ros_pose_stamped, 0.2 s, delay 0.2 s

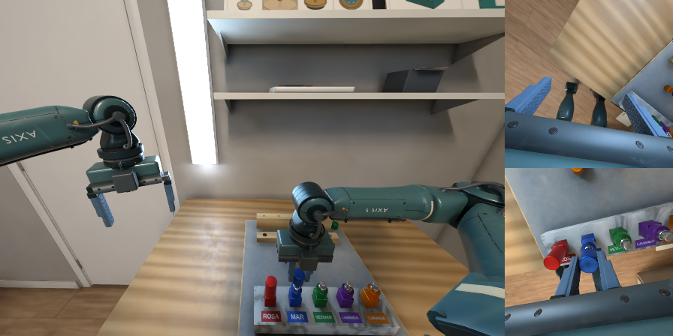R 311 -247 151, 0 0 -100, -42 -91 0, 27. L 492 62 305, 0 0 -100, 0 -100 0, 110. Base. Camera 114 -38 545, 84 -37 -40, -41 -91 0
right_pose: {position: {x: 0.3112, y: -0.2471, z: 0.1507}, orientation: {x: 0.977, y: -0.215, z: 0.001, w: 0.001}}
right_gripper: {position: 0.0269}
left_pose: {position: {x: 0.4918, y: 0.0619, z: 0.3045}, orientation: {x: 1.000, y: 0.000, z: 0.000, w: 0.000}}
left_gripper: {position: 0.1100}
base: {forward: 0.0000, left: 0.0000, turn_left: 0.000}

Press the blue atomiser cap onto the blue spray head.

right_pose: {position: {x: 0.3102, y: -0.2466, z: 0.1387}, orientation: {x: 0.977, y: -0.215, z: 0.001, w: 0.000}}
right_gripper: {position: 0.0000}
left_pose: {position: {x: 0.4917, y: 0.0619, z: 0.3046}, orientation: {x: 1.000, y: 0.000, z: 0.000, w: 0.000}}
base: {forward: -0.0002, left: 0.0000, turn_left: 0.000}
